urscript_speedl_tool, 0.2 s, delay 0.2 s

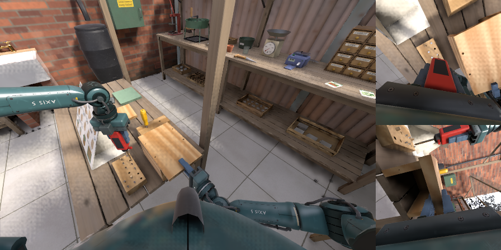R -24 504 293, -63 0 78, 0 -100 0, 18. L -269 420 349, 1 100 -1, 100 -1 0, 42. Base. Head 0 44. Camera 633, 0 70 72, 100 0 0

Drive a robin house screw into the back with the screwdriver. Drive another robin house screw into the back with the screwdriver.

speedl(in_tool([0.000, 0.000, 0.000, 0.00, 0.00, 0.00]), a=5) # right
rq_move(255) # right
speedl(in_tool([-0.006, 0.000, 0.012, 0.00, 0.00, 0.00]), a=5) # left
rq_move(181) # left
set_base([0.000, 0.000, 0.00])
set_head([0.00, 0.00])
